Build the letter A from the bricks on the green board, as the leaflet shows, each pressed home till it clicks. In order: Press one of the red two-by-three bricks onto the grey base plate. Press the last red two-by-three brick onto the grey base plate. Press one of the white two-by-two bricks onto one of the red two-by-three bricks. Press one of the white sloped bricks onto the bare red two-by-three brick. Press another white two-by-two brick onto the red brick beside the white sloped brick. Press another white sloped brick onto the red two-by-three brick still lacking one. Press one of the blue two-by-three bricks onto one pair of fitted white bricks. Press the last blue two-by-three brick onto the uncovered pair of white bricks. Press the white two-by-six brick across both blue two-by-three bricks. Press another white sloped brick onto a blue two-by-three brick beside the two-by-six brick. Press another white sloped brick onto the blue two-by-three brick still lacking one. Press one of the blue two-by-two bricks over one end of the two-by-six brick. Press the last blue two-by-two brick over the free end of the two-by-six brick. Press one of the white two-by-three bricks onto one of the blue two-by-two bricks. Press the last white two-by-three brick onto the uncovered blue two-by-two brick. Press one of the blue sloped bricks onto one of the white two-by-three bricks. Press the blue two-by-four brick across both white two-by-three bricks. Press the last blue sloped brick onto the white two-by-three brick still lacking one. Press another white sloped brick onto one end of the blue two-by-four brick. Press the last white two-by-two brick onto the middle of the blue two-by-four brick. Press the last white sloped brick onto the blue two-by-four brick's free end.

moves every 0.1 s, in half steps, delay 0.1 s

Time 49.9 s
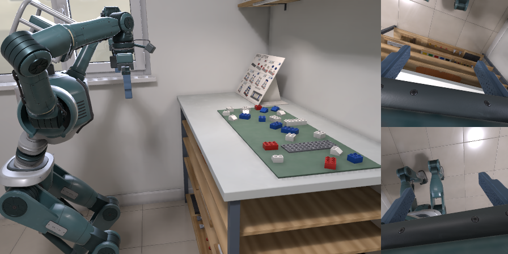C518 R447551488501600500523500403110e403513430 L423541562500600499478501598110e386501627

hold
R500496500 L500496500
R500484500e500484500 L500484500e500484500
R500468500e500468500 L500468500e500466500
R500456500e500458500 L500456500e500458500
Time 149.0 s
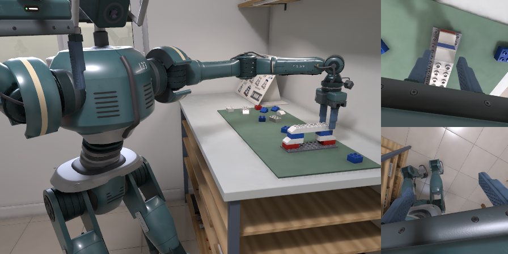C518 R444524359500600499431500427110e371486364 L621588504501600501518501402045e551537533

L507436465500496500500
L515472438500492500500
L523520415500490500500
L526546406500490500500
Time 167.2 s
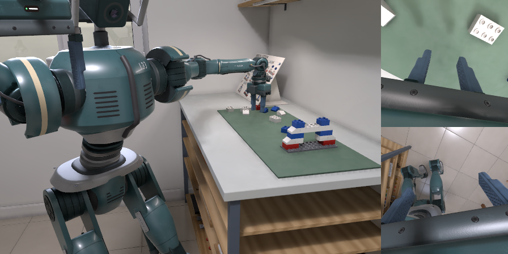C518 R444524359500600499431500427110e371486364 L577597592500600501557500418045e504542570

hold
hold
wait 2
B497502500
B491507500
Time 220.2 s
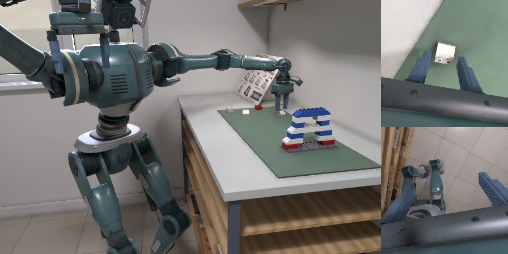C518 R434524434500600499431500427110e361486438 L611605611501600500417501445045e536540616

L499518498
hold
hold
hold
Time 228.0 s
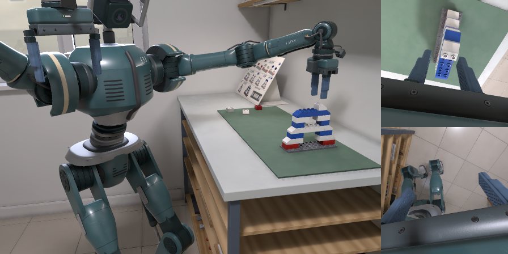C518 R438524404500600499431500427110e364486409 L610562507501600500519500402045e553528552

L454518598501498502500
L453526597
L452530595500498503500
L453532597498498501500
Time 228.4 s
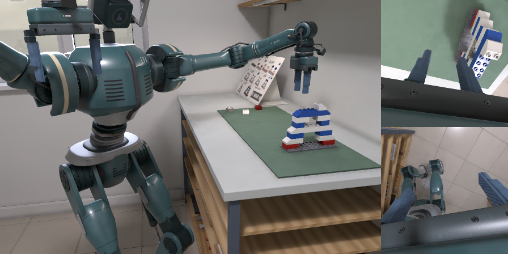C518 R438524404500600500431500427110e364486409 L600564530501600501520501402045e544533579

L455532596
L455530596501498502500
L455530596
L455530596498498501500
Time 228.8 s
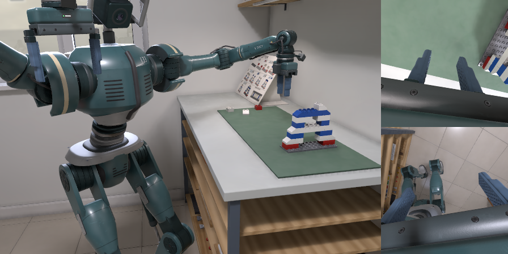C518 R438524404500600500431500427110e364486409 L590571552501600501521501402045e529536597

L454530594498498501500e425508560
L453530597e425510553
L455528596e425508546
L455528596500498500500e424506539
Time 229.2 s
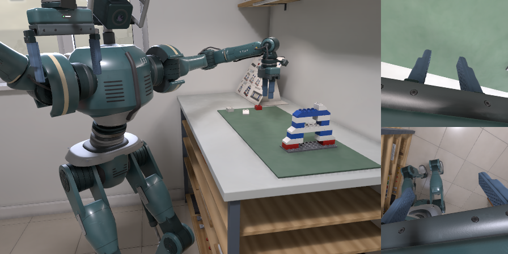C518 R438524404500600499431500427110e365487409 L581576571500600500522500403045e516537607

Re500500500 L454530594e424508531
L454530594500498500500e425506526
L457530594e429504521
L457530594500498500500e437506515
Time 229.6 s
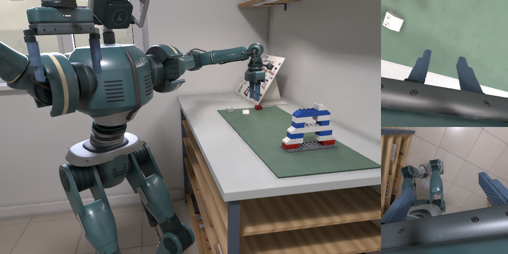C518 R438524404500600499431500427110e365486409 L571583592501600500524500403045e499538615

L455530596e439510511
L455530596500498500500e447506508
L454530594e450502506
L455530593500498500500e461508503
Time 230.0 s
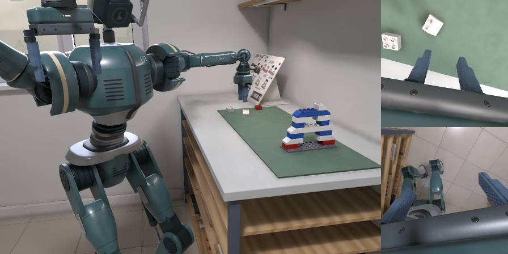C518 R437524404500600499431500427110e364486409 L561589613501600500525500403045e486540618

L457530592e467508501
L461532584500498500500e473510500
L471532560
L484530533
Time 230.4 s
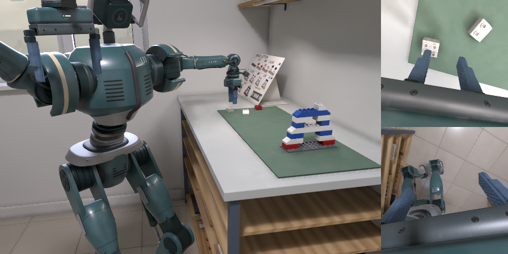C518 R437524404500600499431500427110e364486409 L552596634500600500526500403045e478542618

L493520515
hold
hold
hold
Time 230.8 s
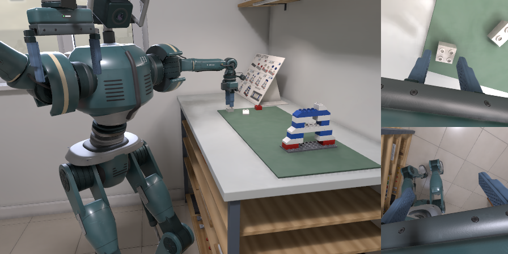C518 R437524404500600499431500427110e364486409 L550600638500600500526500403045e477543618

L502516499500498500500
L503532498
L503530498
L502522499
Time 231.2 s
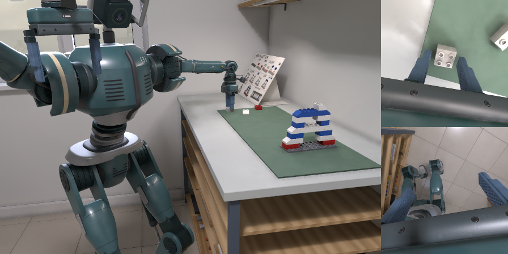C518 R438524404500600499431500427110e364486409 L550604638500600500527500404045e477544618

L500512500
hold
hold
L500500500500500500460
L500500500500500500460
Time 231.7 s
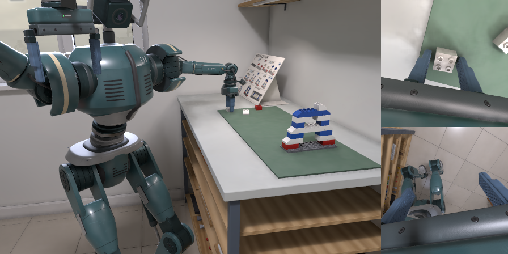C518 R438524404500600499431500427110e364486409 L550607638500600500527500404044e478545618

L500500500500500500460
L500498500500500500465
hold
L500500500
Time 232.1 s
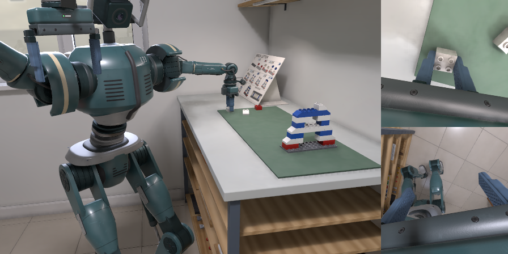C518 R438524404500600499431500427110e364486409 L550606638500600500527500404031e478545618

L502498499
L505490489
L510478473
L519468450e506492501
L528462429500502500500e513492501
